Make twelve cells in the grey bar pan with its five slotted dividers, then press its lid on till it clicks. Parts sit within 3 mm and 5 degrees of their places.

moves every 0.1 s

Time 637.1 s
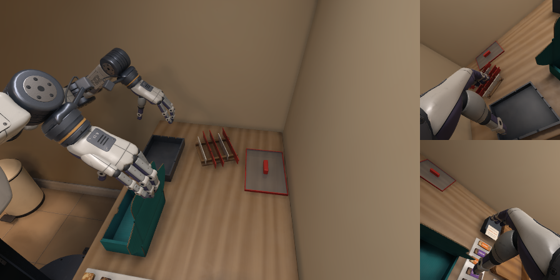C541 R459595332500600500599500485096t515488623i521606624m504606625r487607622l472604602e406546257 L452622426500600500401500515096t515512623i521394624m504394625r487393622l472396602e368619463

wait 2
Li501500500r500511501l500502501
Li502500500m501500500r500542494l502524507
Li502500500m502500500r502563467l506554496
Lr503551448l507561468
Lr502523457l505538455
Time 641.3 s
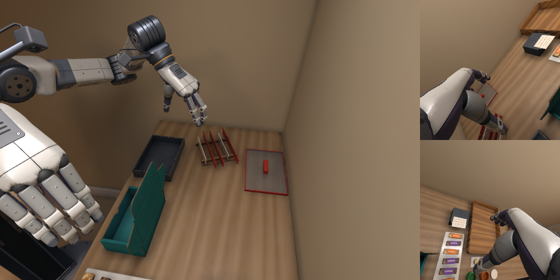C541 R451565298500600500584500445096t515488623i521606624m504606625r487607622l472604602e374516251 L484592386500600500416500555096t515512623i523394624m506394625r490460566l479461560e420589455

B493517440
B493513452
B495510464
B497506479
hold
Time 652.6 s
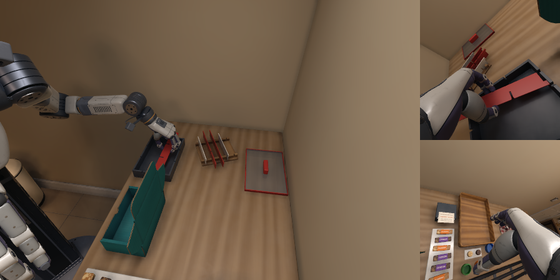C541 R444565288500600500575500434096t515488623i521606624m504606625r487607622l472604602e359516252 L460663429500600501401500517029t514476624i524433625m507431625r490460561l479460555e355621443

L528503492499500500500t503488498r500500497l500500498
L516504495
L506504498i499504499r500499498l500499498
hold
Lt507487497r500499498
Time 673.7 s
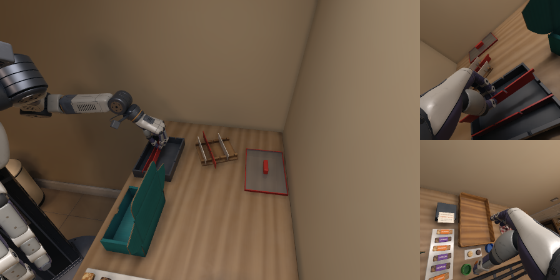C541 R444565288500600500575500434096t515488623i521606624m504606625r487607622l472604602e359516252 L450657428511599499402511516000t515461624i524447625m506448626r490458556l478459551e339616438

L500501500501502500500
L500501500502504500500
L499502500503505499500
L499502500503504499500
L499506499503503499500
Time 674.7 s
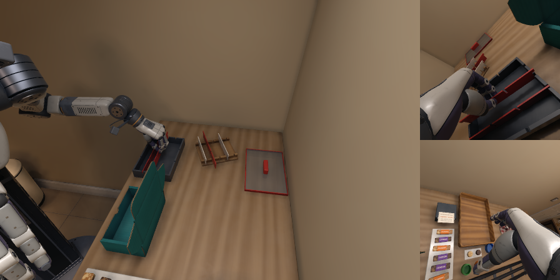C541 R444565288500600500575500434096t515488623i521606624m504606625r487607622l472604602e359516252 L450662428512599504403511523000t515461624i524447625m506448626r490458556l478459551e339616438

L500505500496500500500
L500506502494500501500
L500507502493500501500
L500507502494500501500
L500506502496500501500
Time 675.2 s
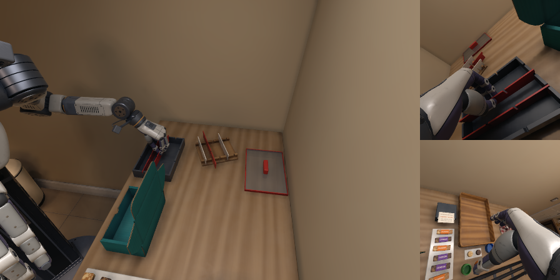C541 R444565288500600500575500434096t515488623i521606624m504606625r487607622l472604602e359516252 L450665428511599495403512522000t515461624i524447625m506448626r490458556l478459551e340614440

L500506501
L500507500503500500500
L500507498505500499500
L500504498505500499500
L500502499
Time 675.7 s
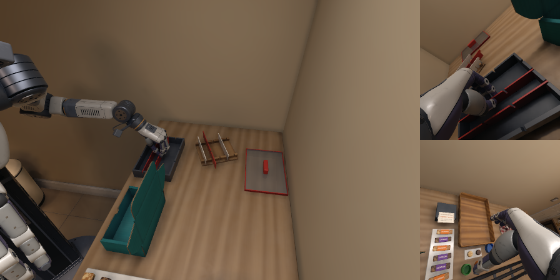C541 R444565288500600500575500434096t515488623i521606624m504606625r487607622l472604602e359516252 L450668428511599499403511522000t515461624i524447625m506448625r490458556l478459551e340616438

hold
hold
Lt500493498i499503499m500504498
Lt500501500i500501500m500501500
Lt500502500i500498500m500498500
Lt500504500i500496500m500496500
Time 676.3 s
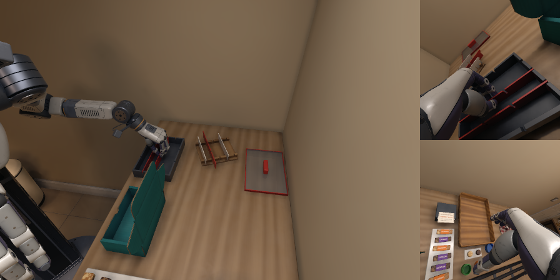C541 R444565288500600500575500434096t515488623i521606624m504606625r487607622l472604602e359516252 L450668428511599499403511522002t515463624i524446625m506447626r490458556l478459551e340616438

Lt500510500i500489500m500488499r500501502l500501501
Lt500510500i500489500m500488500r500502506l501502505
Lt500506500i500493500r500501505l500501504
Lm500497500l500501503
Lr500500502l500501504
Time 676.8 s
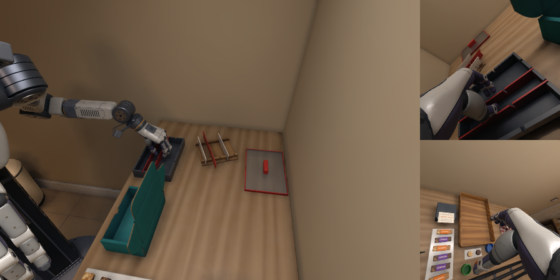C541 R444565288500600500575500434096t515488623i521606624m504606625r487607622l472604602e359516252 L450668428511599499403511523022t515472624i524435625m506434625r490459561l478461555e340616438

Lr500500502l501501504
hold
L500499500r500500502
L500495500r500500502l500500501
L500489500
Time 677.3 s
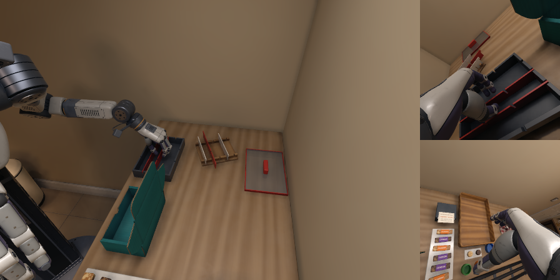C541 R444565288500600500575500434096t515488623i521606624m504606625r487607622l472604602e359516252 L450667428511599499403511522022t515472624i524435625m506435625r490459564l479461559e340616438

L503480501500499500500r500500502
L509471502500498500500
L524473505499493500500
L543485509499488500500
L559496512499484500500
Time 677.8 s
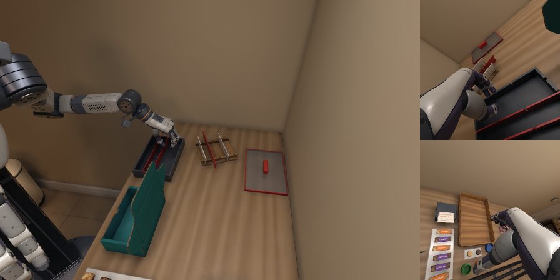C541 R444565288500600500575500434096t515488623i521606624m504606625r487607622l472604602e359516252 L462657431511599500401511511022t515472624i524435625m506435625r490459566l478461559e349619442

L566500513500482500500
L565501513500482500500
L564501513500482500500
L558501512500483500500
L549502510500486500500
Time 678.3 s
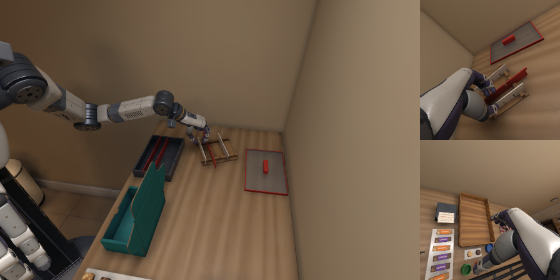C541 R444565288500600500575500434096t515488623i521606624m504606625r487607622l472604602e359516252 L493657437510599502403510480022t515472624i524435625m506435625r490459566l478461559e382631439

L536506507501490500500
L520511504501494499500
L507511502
hold
L500501500500500500500
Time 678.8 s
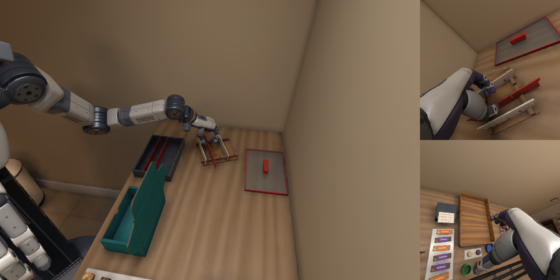C541 R444565288500600500575500434096t515488623i521606624m504606625r487607622l472604602e359516252 L501661439511599503404511473022t515472624i524435625m506435625r490459566l478461559e391633436

hold
hold
L500504500t500495500i500504500m500504500
L500508500
L500513499i500505500m500505500
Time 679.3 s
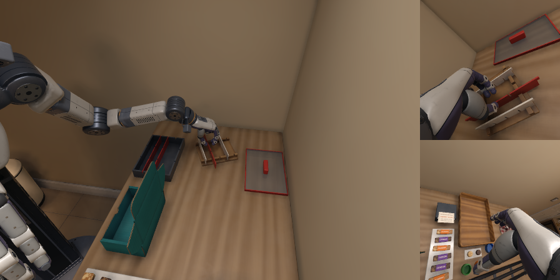C541 R444565288500600500575500434096t515488623i521606624m504606625r487607622l472604602e359516252 L501663439510599503404511473015t515468624i524439625m506438625r490459566l478461559e391633436

L500515499t500496500i500505500m500505500
L500514500t500496500i500505500m500505500
L500509501t500496500i500505500m500505500
L500503500t500496500i500505500m500505500
Lt500496500i500505500m500505500
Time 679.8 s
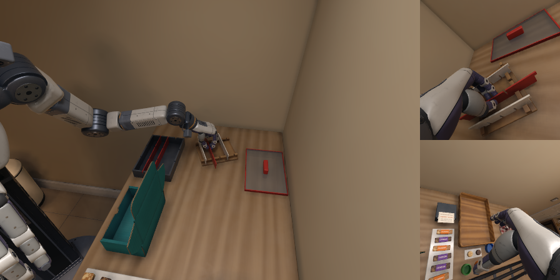C541 R444565288500600500575500434096t515488623i521606624m504606625r487607622l472604602e359516252 L501668439511599503404511473002t515463624i524446626m506446625r490459566l478461559e391634434

Lt500496500i499505500m500505500
L500499500t500498499i499501499m500501499
L500494500t501492497i499503498m500502498r500500498l500499499
L500487500t501486495i498505497m500504497r500500497l501500497
L500475500t501486495i498506498m500506497l501499497
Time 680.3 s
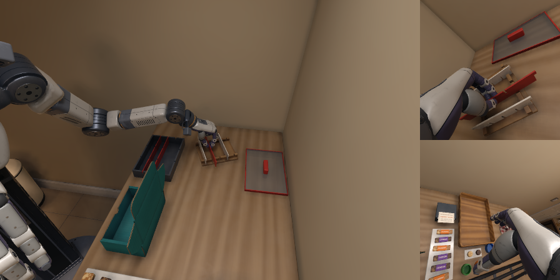C541 R444565288500600500575500434096t515488623i521606624m504606625r487607622l472604602e359516252 L501664439511599503404511473000t515461624i523447625m506447625r490459564l479461558e391634435

L497468500500501500500i498507498r500500497
L481471495500506500500r500500497l501500498
L463481489500511500500i499507497l500500498
L447491485500515500500r499500497l500500498
L441496484500517500500
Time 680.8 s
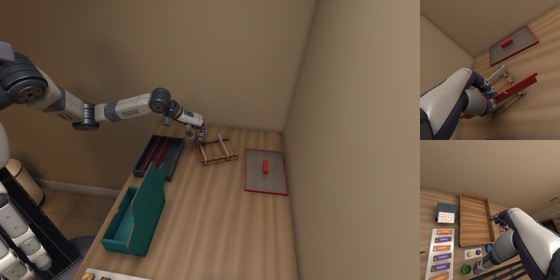C541 R444565288500600500575500434096t515488623i521606624m504606625r487607622l472604602e359516252 L485654434511599502401511489000t515461624i524448625m507447625r490460560l479460554e380630439

L439499483500518500500r500499497l500499498
L442501483499517501500
L451503486499515501500
L460505489499512500500r500499498l500499498
L475508493499508500500
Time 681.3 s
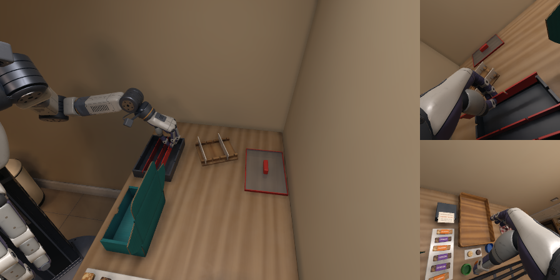C541 R444565288500600500575500434096t515488623i521606624m504606625r487607622l472604602e359516252 L460655427511599499402511514000t515461624i524448625m507447625r490458557l478459552e352622441

L488511496
L497509499r499499499
hold
L500501500
hold
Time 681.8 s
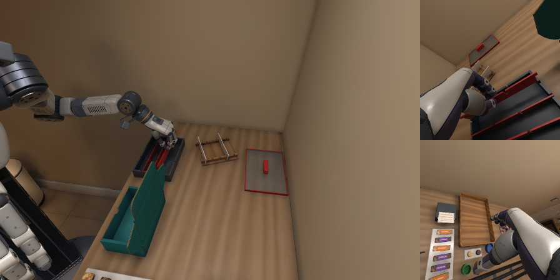C541 R444565288500600500575500434096t515488623i521606624m504606625r487607622l472604602e359516252 L458657426511599498402511516000t515461624i524448625m507447625r490457556l478458551e349621440

hold
L500501500502499500500
L500501500503499501500
L499501499503499501500
L499502499503498501500
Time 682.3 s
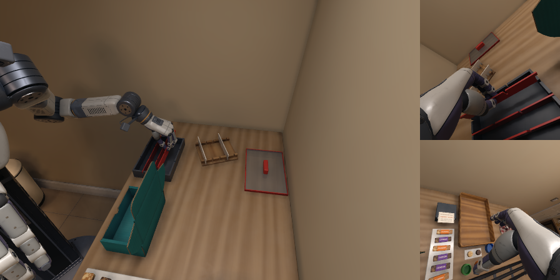C541 R444565288500600500575500434096t515488623i521606624m504606625r487607622l472604602e359516252 L458658426510599502402510515000t515461624i524448625m507447625r490457556l478458551e349622439

L499506499503499500500
L500509498503500500500
L500510499
L500508499
L499506499
